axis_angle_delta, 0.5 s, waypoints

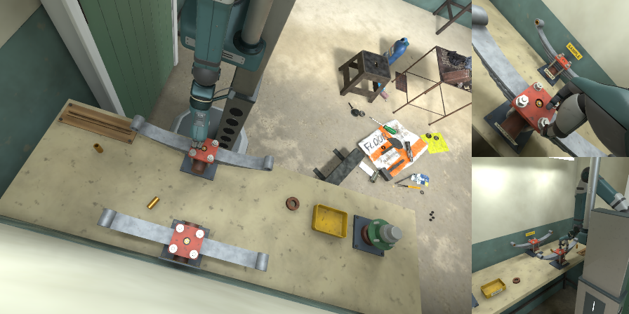R -4 403 144, 0 -1 -100, -12 99 -1, 22, tips 3 17 124, 15 64 125, 6 43 74. Base. Camera -62 740 866, -9 -41 -91, -95 -25 21

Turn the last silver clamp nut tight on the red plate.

position: 0.7 -3.2 0.1; rotation: 0.38 0.06 -0.92 2.2; gripper: 0.9; thumb: 1.2 1.3 0.0; index: 0.0 -0.1 0.0; middle: 0.0 0.0 0.0
base: -0.1 0.0 0.3
